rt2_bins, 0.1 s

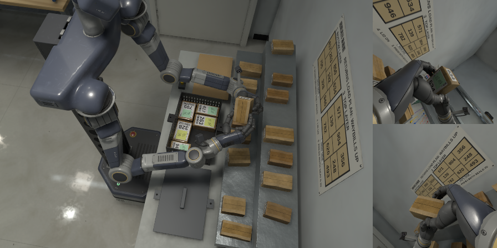R 561 -69 355, 22 98 4, 93 -22 28, 56, tips 16 10 124, 23 80 125, 6 80 125, -10 43 56, -22 42 51. L 571 -28 346, -32 -86 40, -94 22 -27, 60, tips 15 -9 125, 24 -84 126, 6 -84 125, -10 -40 66, -21 -39 60. Base. Camera 448 -649 1312, -8 47 -88, 98 18 0

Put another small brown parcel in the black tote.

0 128 128 128 128 128 128 146 128 128 128 128 128 128 128 128 128 128 128 128 128 128 128 128 128 128 128 128 128 143 128 125 128 128 130 128 128 129 128 128 128 127 128 128 127 128 128 128
